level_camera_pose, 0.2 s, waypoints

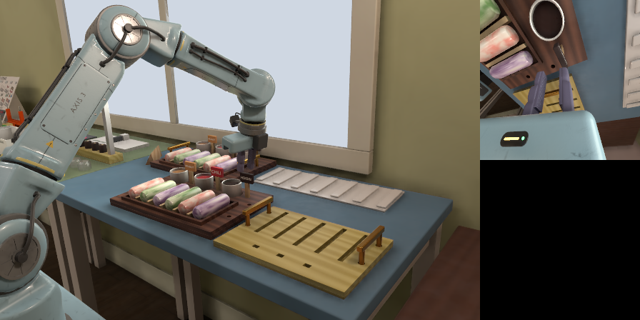R 8 300 951, -12 98 15, 77 -1 64, 22. Base. Camera 415, -1 29 96, 100 5 0
R502575488488598515577499564022 B500500500

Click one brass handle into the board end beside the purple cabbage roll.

R503575485491598517586499551022
